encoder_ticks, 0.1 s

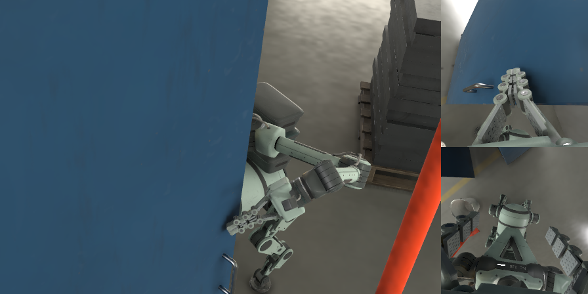R joints 148 9 -102 76 146 -103 67, 404 49 1103, 0 0 -100, 0 -100 0, 116. L joints 80 113 -48 88 -50 77 -152, 413 594 1051, 79 -31 -53, 29 -57 77, 0. Torso joints 205. Camera 1048 1328 2015, -49 -63 -61, -82 56 8
3732,2148,886,2909,3709,878,2811,116,2953,3328,1503,3048,1482,2920,321,0,205

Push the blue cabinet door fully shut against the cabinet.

3732,2149,886,2909,3709,879,2811,116,2955,3329,1504,3114,1488,2890,356,0,205
